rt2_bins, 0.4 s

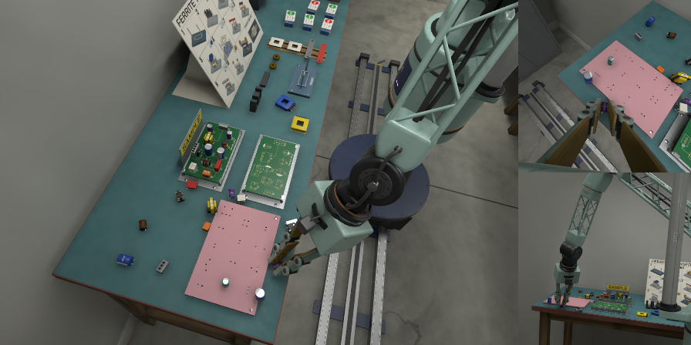R 384 781 26, 32 25 -91, 60 -80 -1, 19. Base. Camera 418 1045 772, 9 -54 -84, -96 -28 7

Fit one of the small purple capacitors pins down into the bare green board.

0 128 128 131 128 128 127 255 128 128 128
